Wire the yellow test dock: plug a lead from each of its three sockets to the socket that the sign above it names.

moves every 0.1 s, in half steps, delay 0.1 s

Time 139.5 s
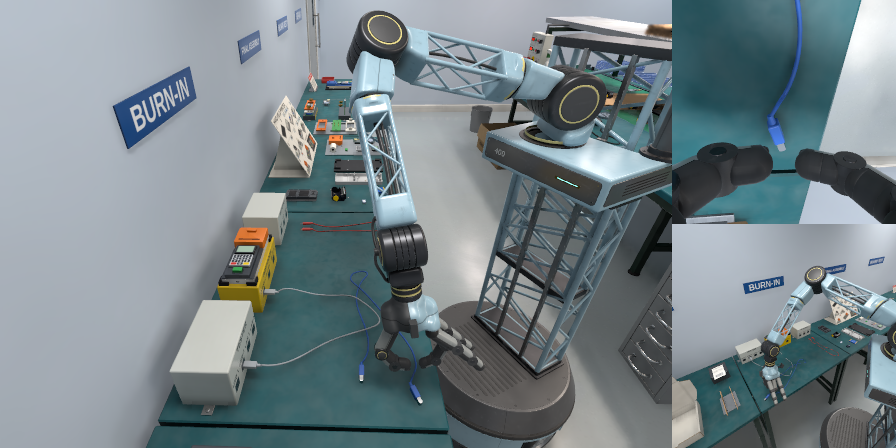C534 R538676371516596477599485505015t500480658i530623659m500518660r470624657e521537477

hold
hold
R500510502507494507500
R500520502515488514500
R500526500522484521500e515480421
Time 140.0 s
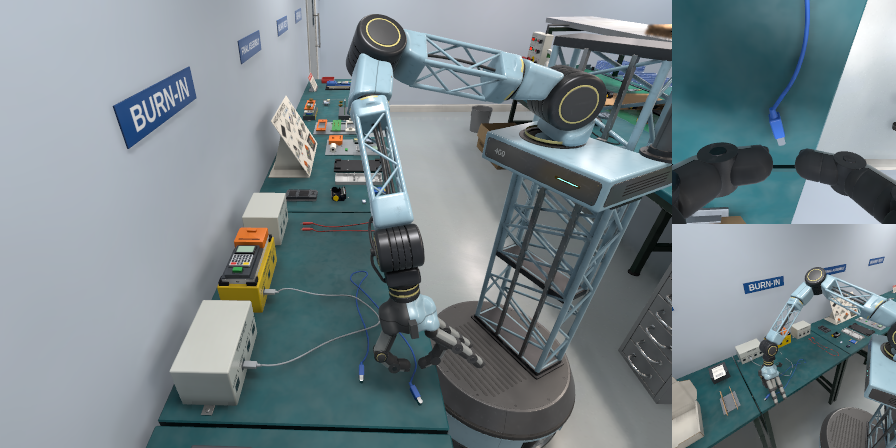C534 R538676371516596479599486509015t500480658i530623659m500518660r470624657e521538476

R498524500524482523500e520480414
R498522502524482523500e524478410
R500522500521482525500
R502524500519482524500
R500524502517484524500
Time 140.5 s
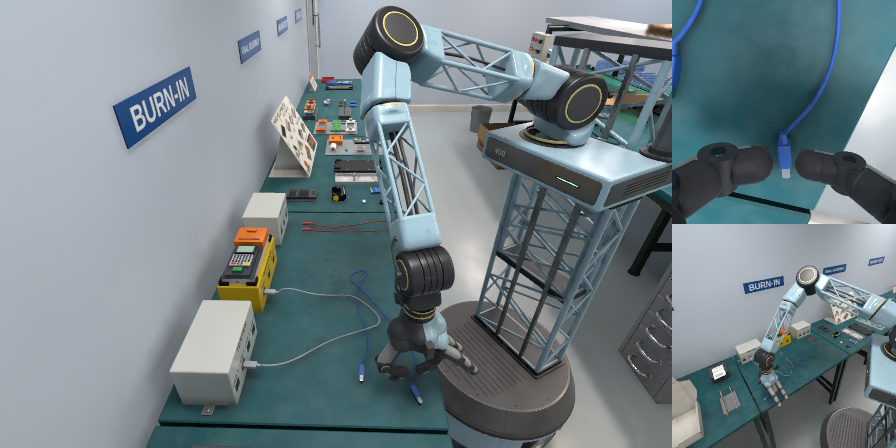C534 R537682371499600498597501523015t500480658i530623659m500518660r470624657e526533456

R500528502512490517500
R500530500507494509500
R500522502
hold
hold
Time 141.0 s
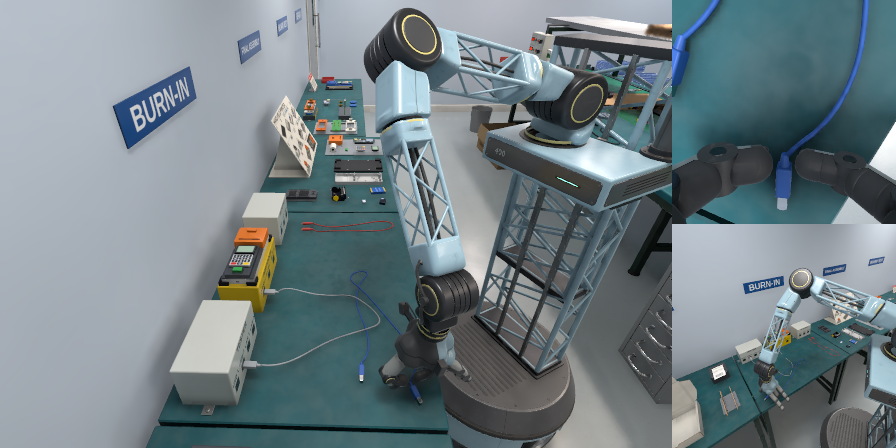C534 R537689372487599506594510532015t500480658i530623659m500518660r470624657e530534443

hold
hold
R500502500
R500504500
R500506498
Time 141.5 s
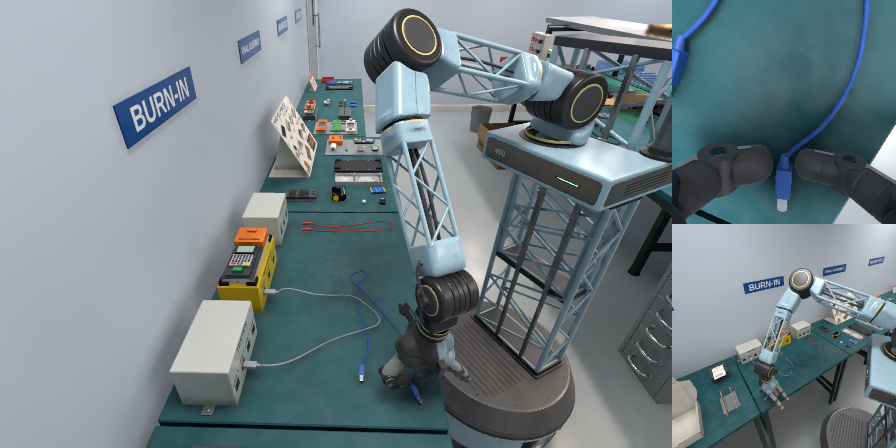C534 R537689372487599506594510532015t500480658i530623659m500518660r470624657e530534443

R500506498
R502506498
hold
R500502500
hold
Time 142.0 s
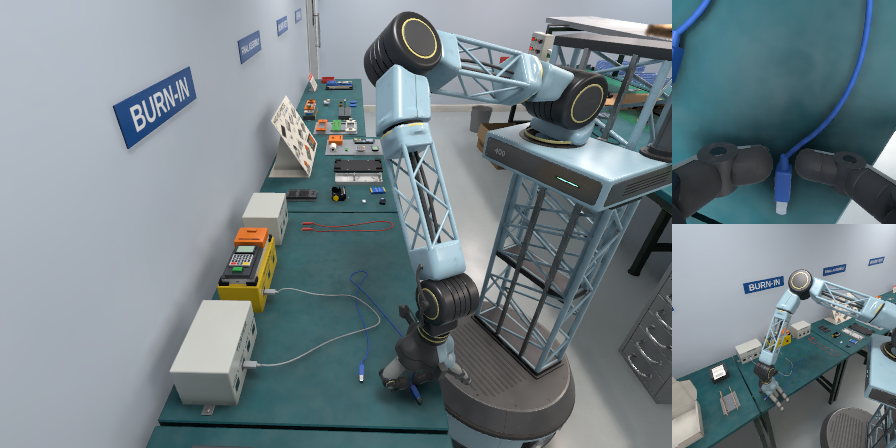C534 R537691371487599506594511532015t500480658i530623659m500518660r470624657e530535442

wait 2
R504502500e498506502
Rt500501500i500502498m500498500e498506502
R504502500t500504500m500495500
Rm500495500
Rt500504500m500495500
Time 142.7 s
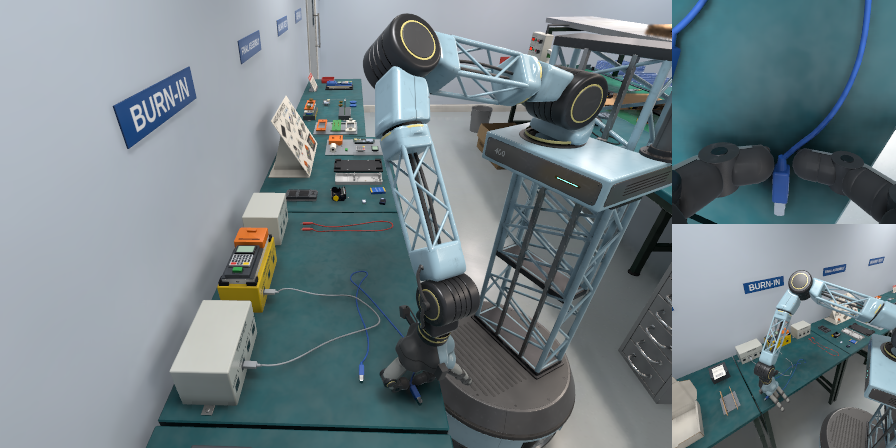C534 R537691371487599506594510532011t500481658i530622659m500516660r470624657e530536442

Rt500504500m500495500
Rt500504500m500495500
Rt500499500m500494500
Rm500494499
Rm500493499
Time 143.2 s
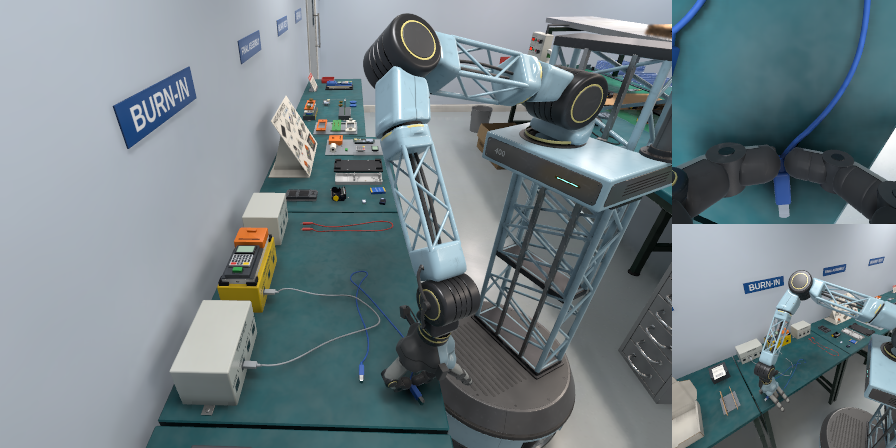C534 R538691371487599506594510532003t500484658i530622660m500510661r470624657e530536442

Rt500501500m500496499
Rt500504498i500501499m500496497r500498502
Ri500499501r500495505
Ri500497502r500493506
Ri500497502r500492506
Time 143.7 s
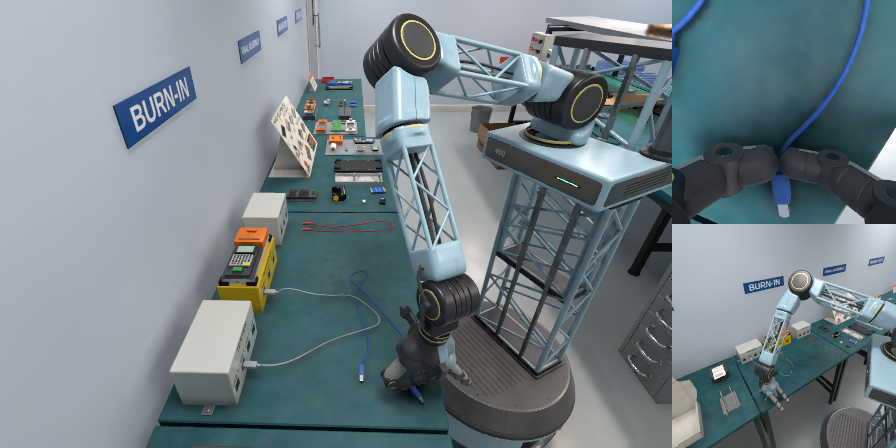C534 R537691371487599506594510532000t500484658i530620661m500507661r470622659e530536442

Rt500503499i500497502r500496503
Ri500495504r500495504
R498498500497500492500i500493505r500495503
R498498500494500483500i500494504
R494498501490500479500i500497502
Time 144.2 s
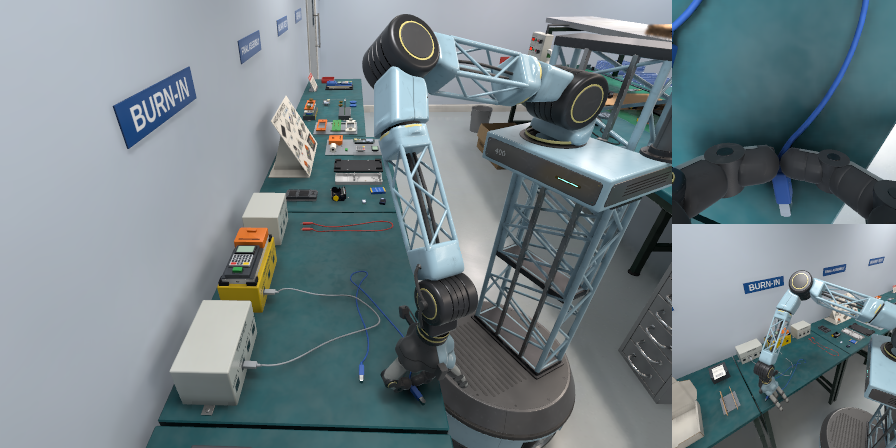C534 R537691371490599505595508532000t500484658i530613666m500507660r470612667e529536443

R496498500490500479500i500499501r500499501
R496498498491500473500
R496502498492500467500
R492504499495502473500
R494504495498500486500
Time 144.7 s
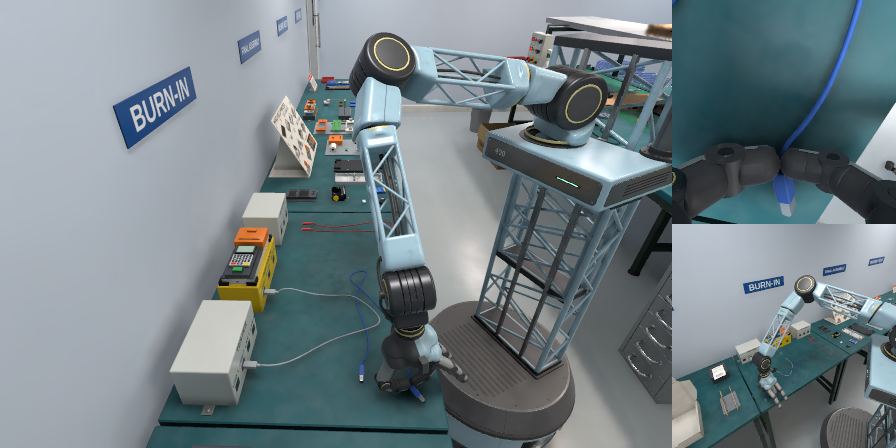C534 R537691371513599498594488532000t500485658i530611668m500507660r470610668e522545458

R497502492i500500499
R495502493
R493500495i500499500
R493500493
R495500491500500502500e500504496
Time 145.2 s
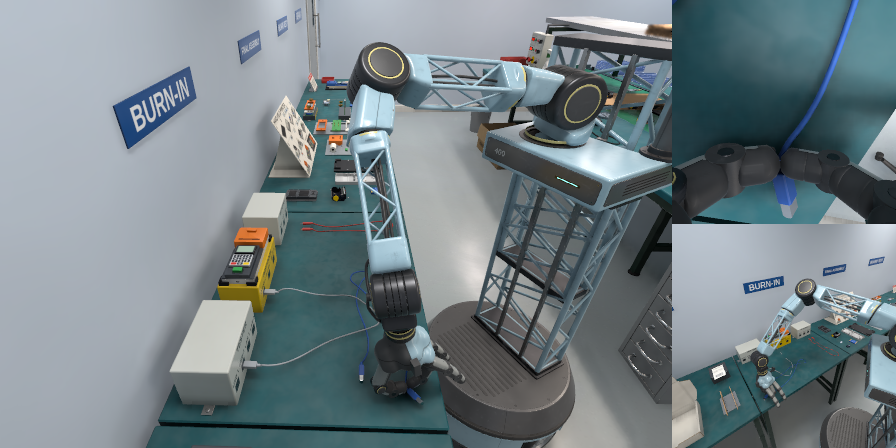C534 R535691369517599498594485532000t500485658i530610667m500507660r470610668e521550461

R495500493500500504500e500502496
R493500493
R491502491497500506500
R493502491
R495502493497500506500
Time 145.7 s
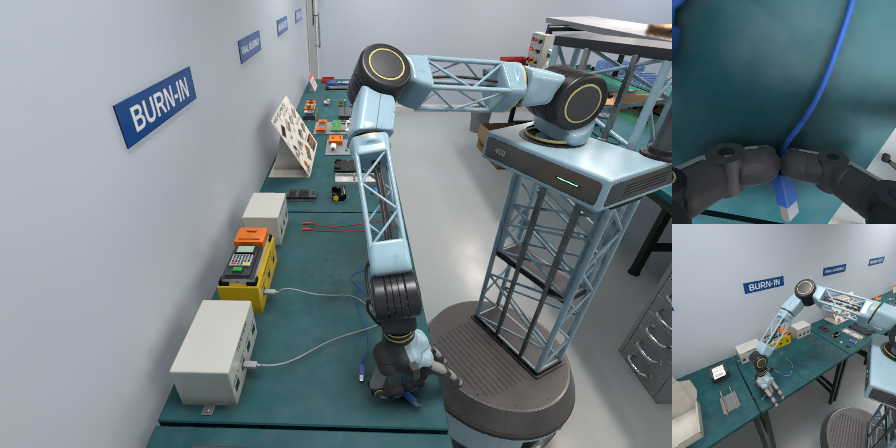C534 R534692367514599497594488532000t500485658i530610668m500507660r470610668e521551460

R496502496
hold
hold
hold
R496502498502500502500
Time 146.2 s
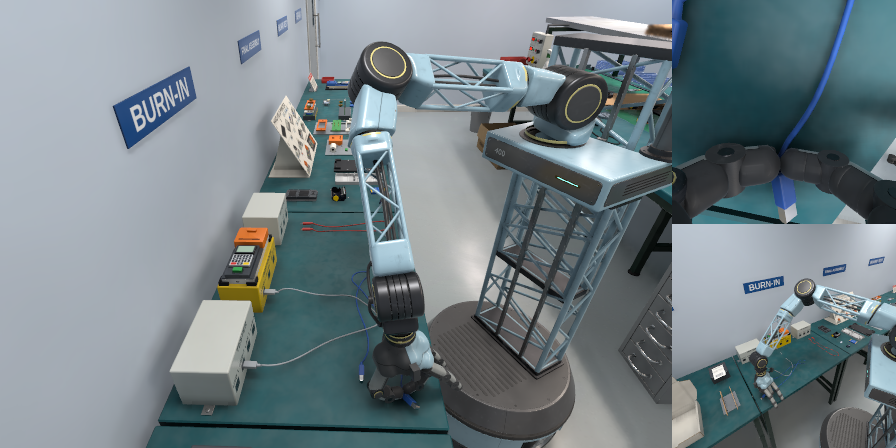C534 R533692366512599496594490532000t500485658i530610668m500507660r470610668e521550458

R495502493504500504500
R495502489
R495502489500500504500
R495504489
R495504489
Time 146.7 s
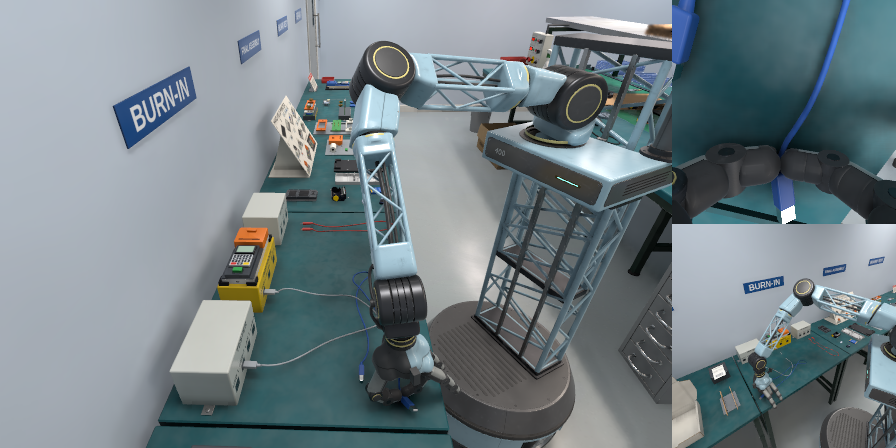C534 R532692365509600497594492532000t500485658i530610668m500507660r470610668e522549456

R495504489500500502500
R495502489
R497494494
R498486496
R500472500
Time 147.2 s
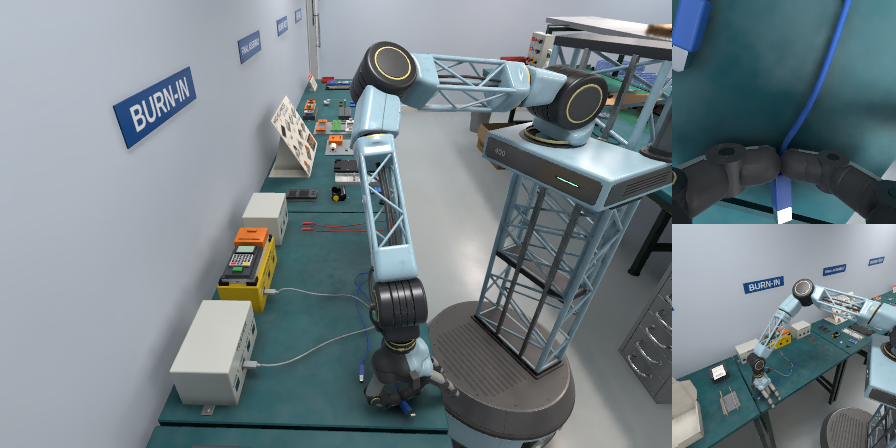C534 R531692363508600497594493532000t500485658i530610668m500507660r470610668e523549454

R500466500
R500476500
R500492500
hold
hold
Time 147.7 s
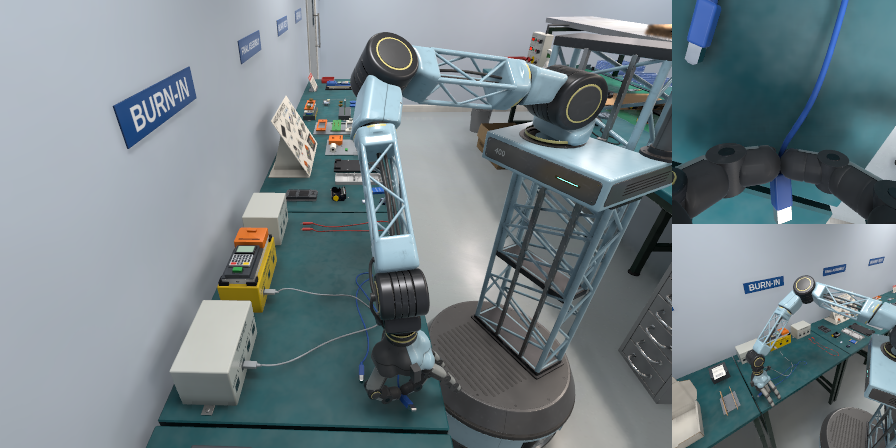C534 R531687363508600497594493532000t500485658i530610668m500507660r470610668e523545455

R492478515500502500500e498488520
R480458532500504498500e495472542
R468446551500514496500e495460560
R463450560503526494500e494464568
R463464560503534492500
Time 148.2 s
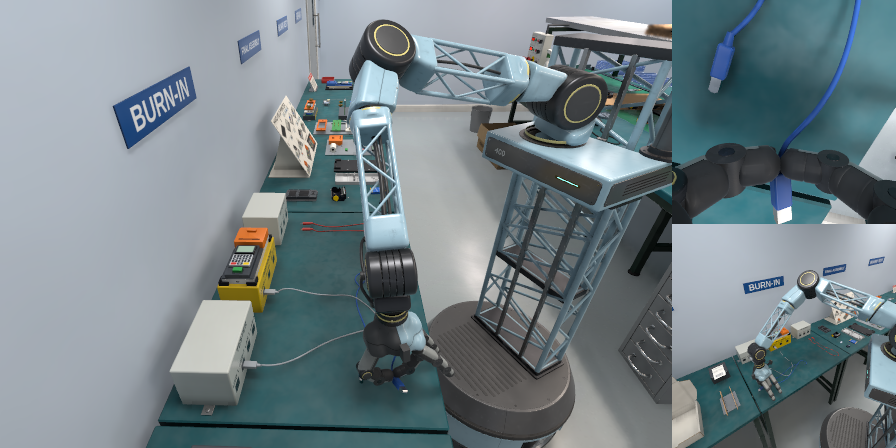C534 R526679370509600496596492526000t500485658i530610668m500507660r470610668e522540462

R465476556503536490500t500502499m500496498r500499500
R470492553501538490500m500496499
R468498553501538490500i500499501
R468500555501538492500t500503499i500498502m500495498r500498501e495502558
R468500555499538492500i500496503r500496503e497500562
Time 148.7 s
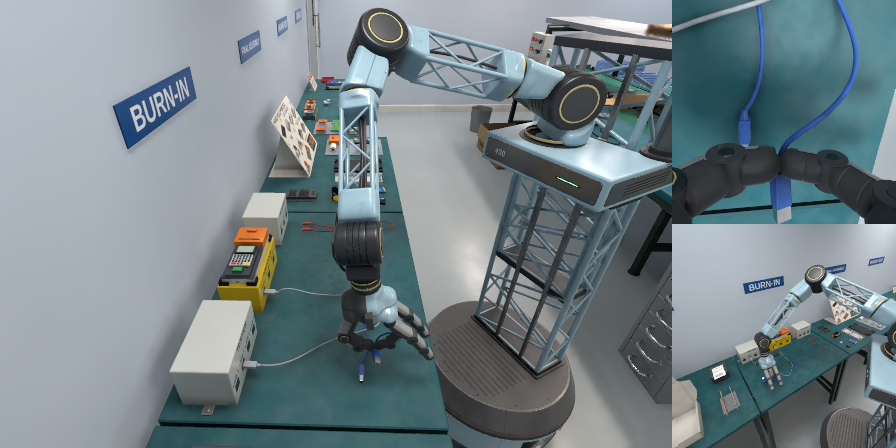C534 R518675384515599494598484493000t500485658i530610668m500507660r470609668e521535477

R470502553499538490500t500504498i500493504m500494497r500495504e497504560
R468502553499538490500r500493504e499502558
R468502555499538492500i500494503r500493504e501502561
R468502555497538492500i500493503e503500563
R470500555495538491500i500493503r500494503e505498563
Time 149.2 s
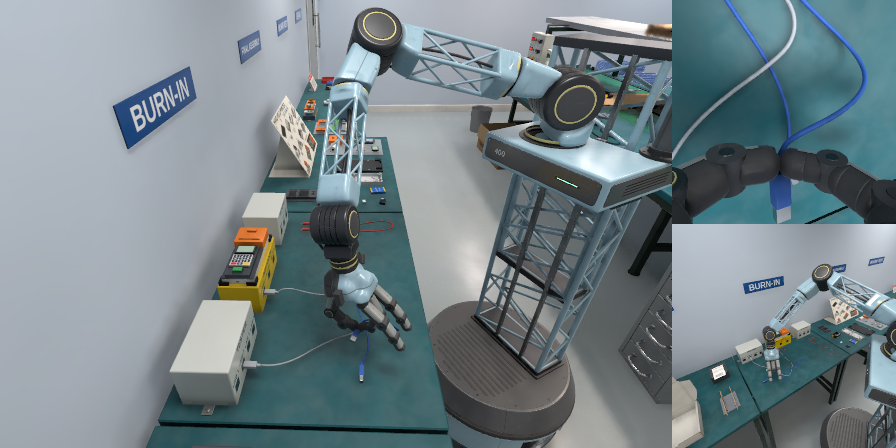C534 R510675397520597487589477461000t500485658i530602673m500506660r470601673e521536492

R468502553495538491500e505502561
R470502555495538493500e507502563
R470502555495540493500i500498501r500497501e509502563
R469502557495538493500e511502564
R470502555495538493500e513502562
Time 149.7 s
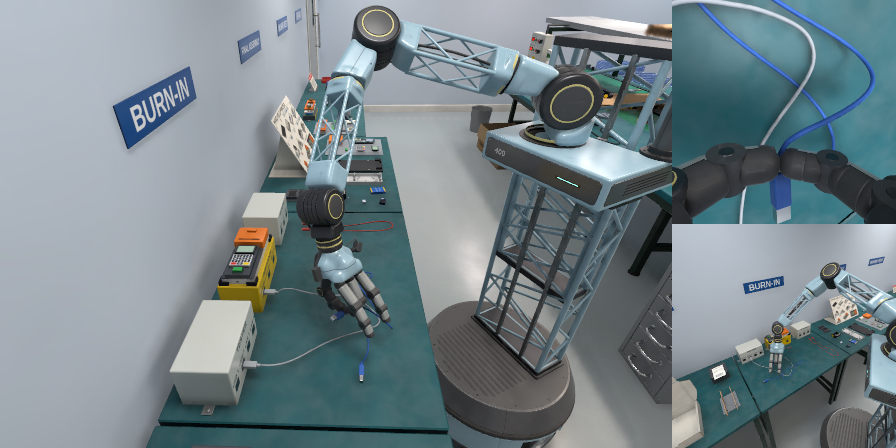C534 R502675411520595476569469434000t500485658i530596675m500506660r470595676e522536508

R470502555493538493500
R470502555493538495500
R470502555493538495500
R472502553493538495500
R472502553493538495500
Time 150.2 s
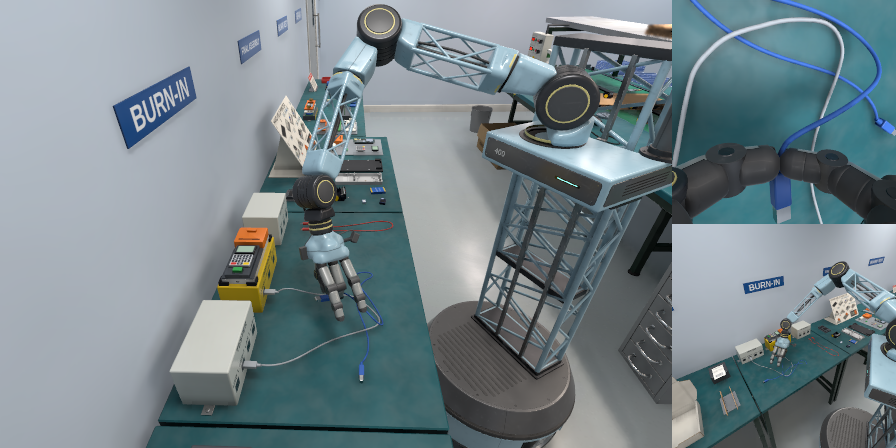C534 R494676424515592464541462417000t500485658i530595676m500506660r470594676e526536524

R470502555492540497500
R470502555492540499500
R471502557490538499500
R466504565490534499500
R455508573492532499500
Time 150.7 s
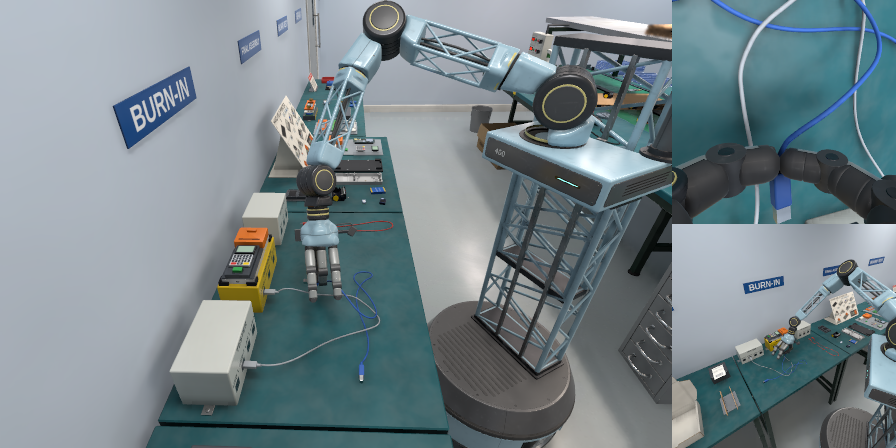C534 R486676438503589454511454412000t500485658i530595676m500506660r470594676e532534537

R445520574496520500500
R438532563498510500500
R437544541r500501500e495570524
R442546517i500503499m500495497r500504498e487570505
R453534503t500503499i500506497r500507497
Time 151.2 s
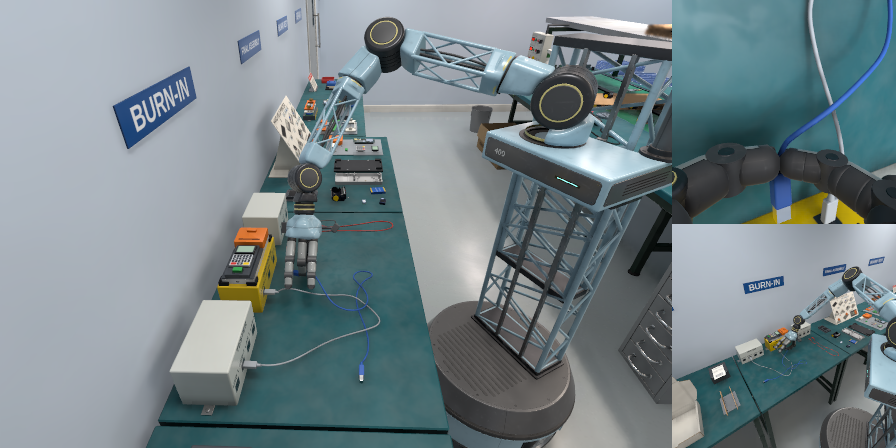C534 R471683453498587452499452413000t500485658i530595676m500506660r470595676e535545549

R464518500t500503498i500507497r500507497
R478504499i500506497r500506497
R492500499t500503499i500507497m500496498r500506497
Ri500506497r500506496
Ri500506497r500506496
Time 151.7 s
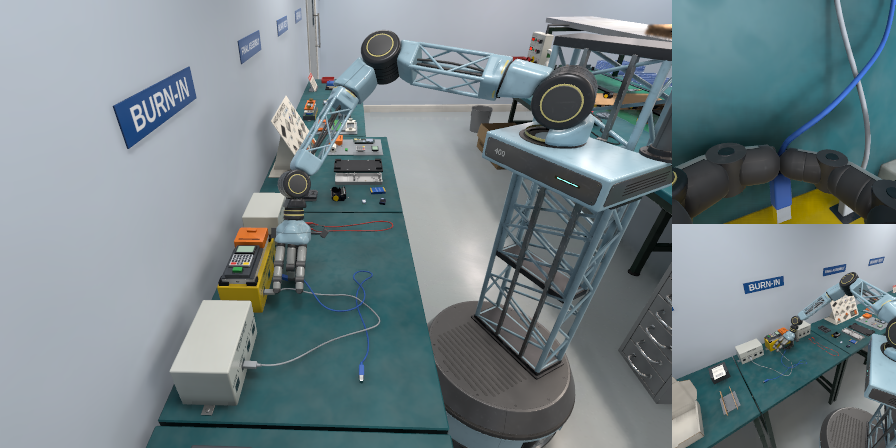C534 R465687453497588452499452412000t500485658i530605671m500506660r470604672e533553547

Ri500503498
hold
R500498502502500498500
R498494504506498497500i500502499r500501499
R494490503508496497500
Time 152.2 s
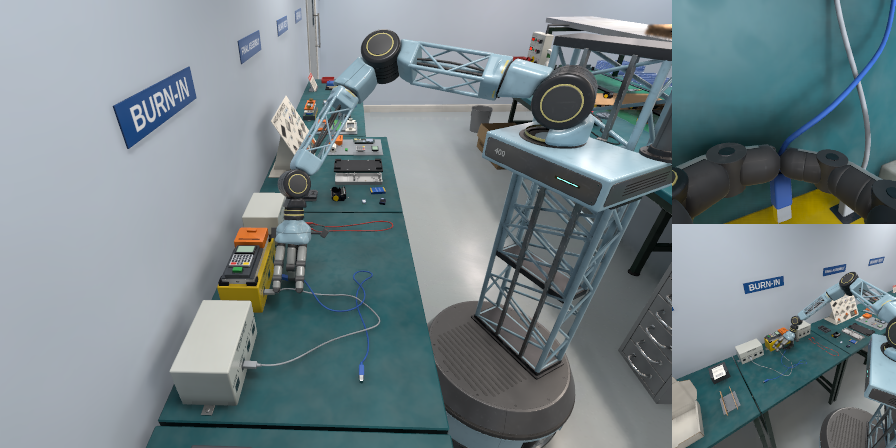C534 R465687453498588453499453412000t500485658i530609669m500507661r470609669e532553547

R494490503511494495500
R495492507511496495500
R491494505506498497500i500501499r500501500
R490496501
R490498501
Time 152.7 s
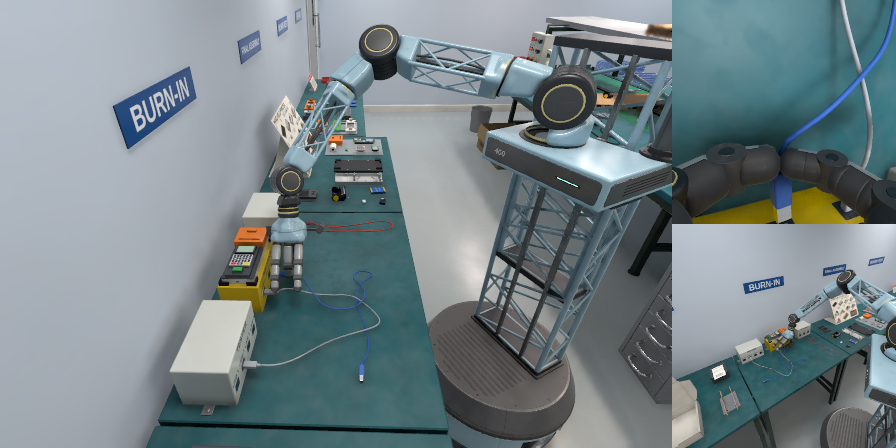C534 R463685455502591459500459409000t500485658i530611668m500507661r470610668e530549542

R490500501i500499500
R492500499
R492500499
R494502499
R494502497
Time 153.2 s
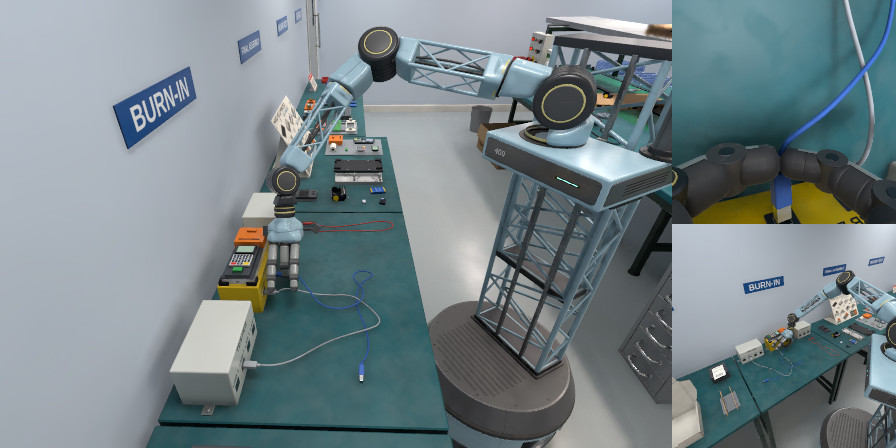C534 R461685455502591459500459409000t500485658i530610668m500507661r470611668e530550541

R494502497
R494502497
R496502500
R496502500
R496502500
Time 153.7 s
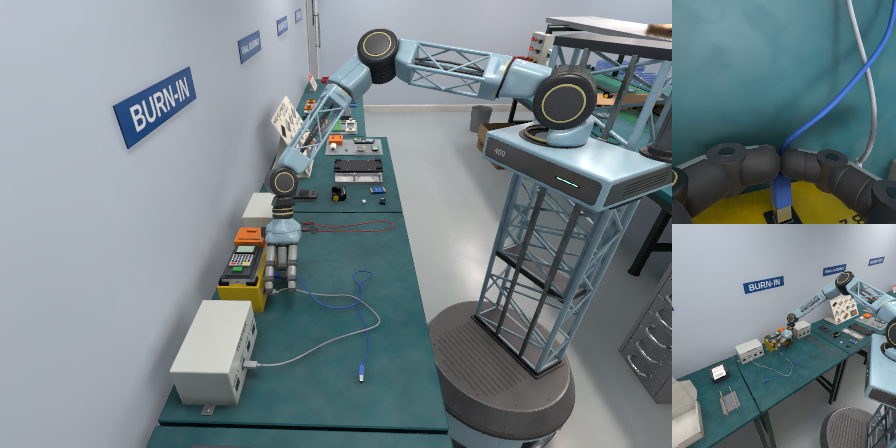C534 R459686454502591459500459409000t500485658i530610668m500507661r470611668e529551540

R496502498
R496500500
R494500499
R500500500t500503498i500499501m500495497r500499501
Ri500497502r500497502
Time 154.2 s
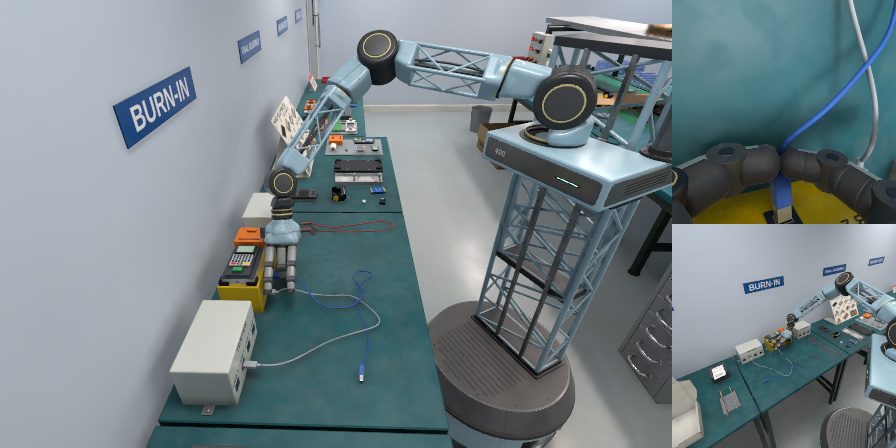C534 R459686454502591459500459409000t500485659i530610668m500507661r470611668e529552540

Ri500496503r500496502
hold
Ri500497502r500497502
hold
Ri500499500m500496498r500499501
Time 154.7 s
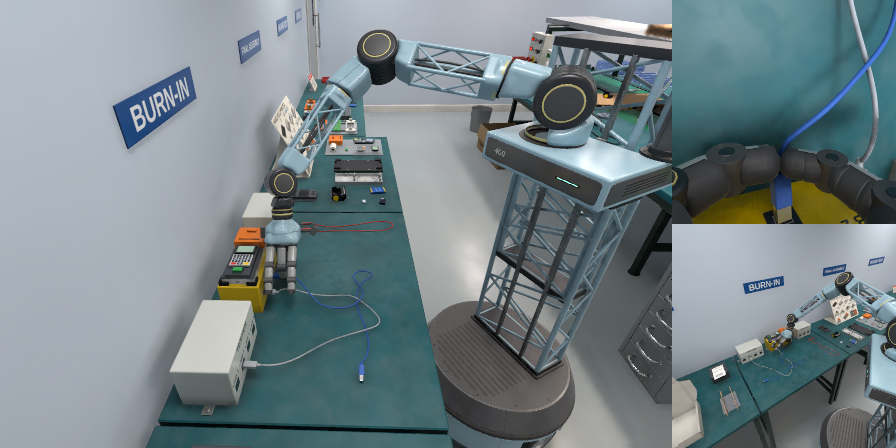C534 R459686454502591459500459409000t500485658i530606671m500507661r470606670e529552540

R500496500500498504500i500502499r500501499
R502494498499498508500i500504498r500503498
R502492498501498510500i500504498r500504497
R502492498501500510500
R502492498501500512500
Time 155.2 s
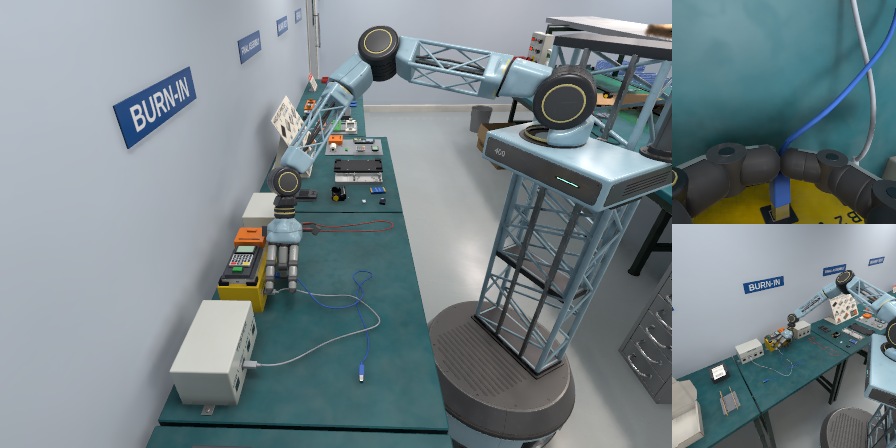C534 R459685454498591459504459409000t500485658i530609669m500507661r470608669e530549540

R502492502501498512500i500501499
R502492500501498512500
R500492500501498510500i500499500m500495497r500499501
Ri500498501r500498501
R498496500500500502500t500504497i500497502m500494497r500497502
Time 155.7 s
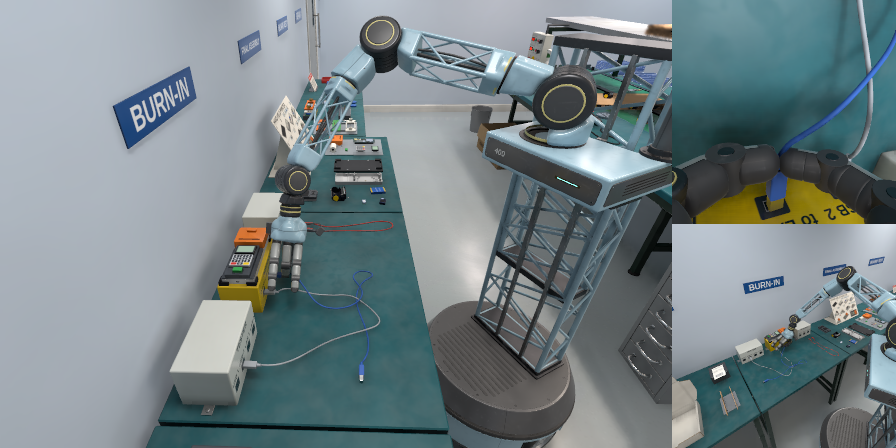C534 R460683454490591459508460409000t500484659i530609669m500507661r470609668e531543540

Rt500505497i500495503r500495503
Ri500493504m500493497r500493504
Ri500493504m500493496r500492504
R498498500i500493504r500492504
R496498500i500494503r500494503
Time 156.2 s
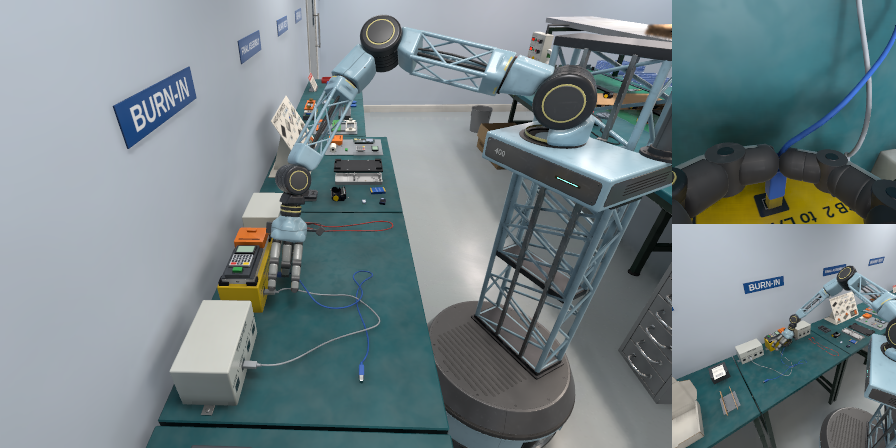C534 R459683454489591459508460409000t500484659i530601673m500506661r470601673e531543540

R494496499
R490496499
R490496499i500498501r500498501
R490498499
R488498501500500502500
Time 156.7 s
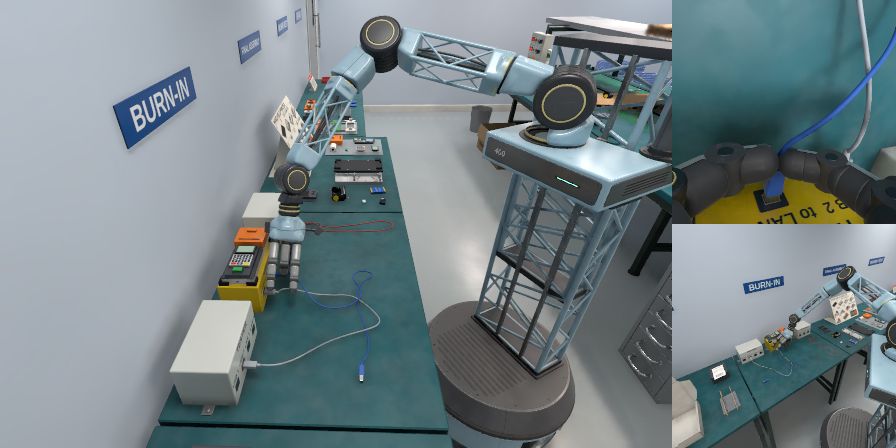C534 R458683454489591459508460409000t500484659i530596676m500506660r470596676e531543540

R488498501
R486498500
R484496498
R484496498
R482496498
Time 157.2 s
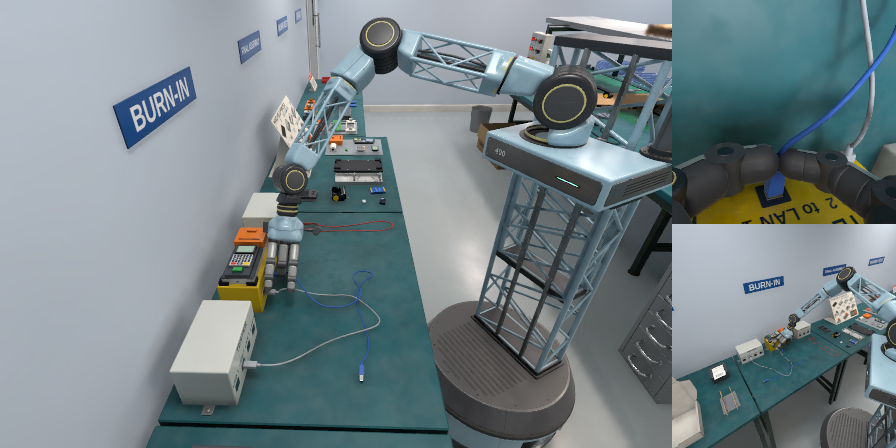C534 R457683454489591459508460409000t500484659i530595676m500506660r470595676e530544540

R482496500
R482496500
hold
hold
R490496501
R498496500
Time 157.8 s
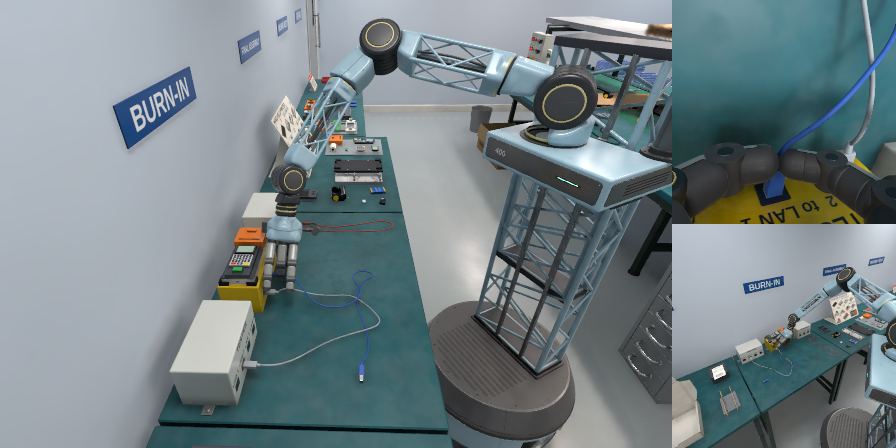C534 R456683454489591459508460409000t500484659i530595676m500506660r470595676e530545540

R500496500t500504497i500507496m500498498r500507497
Rt500499498i500517491m500506499r500520489
Rt500497499i500521487m500511500r500522486
Rt500496498i500519487m500511500r500520486
R498498500i500514489m500509501r500514489
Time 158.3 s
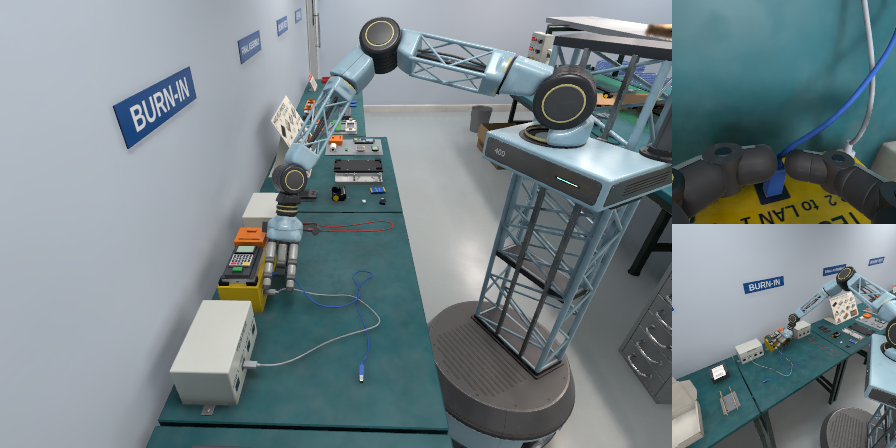C534 R456683454489591459508460409007t500482658i530612667m500513660r470614666e530544540

Rt500497499i500510492m500503500
hold
R502496500t500498500
R515476496
R531454490500498500500t500499501
